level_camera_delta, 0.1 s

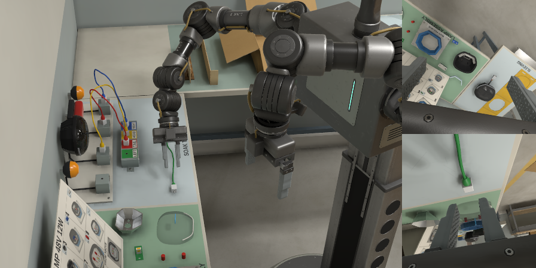R -83 1324 1519, 9 72 -68, 99 0 13, 28. L 143 859 952, 0 100 0, 48 0 -87, 110. Base. Camera 1397, 1 62 79, 100 -1 0

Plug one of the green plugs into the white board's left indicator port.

R501518487497502500500 L500500500 B500500500
